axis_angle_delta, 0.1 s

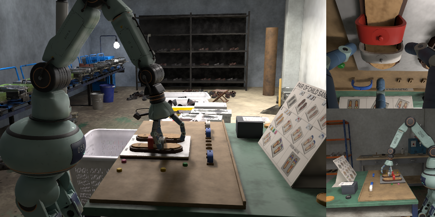R 460 -75 927, 23 0 -97, 46 88 11, 92, tips 0 -54 146, 47 27 146, -46 27 147. Base. Camera 593 -1249 1299, -12 97 -21, 99 12 -1

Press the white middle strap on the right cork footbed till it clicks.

position: -0.5 0.0 1.7; rotation: 0.21 0.98 0.00 0.7; thumb: 0.0 0.0 0.0; index: 0.0 0.0 0.0; middle: 0.0 0.0 0.0
base: 0.0 0.0 0.0
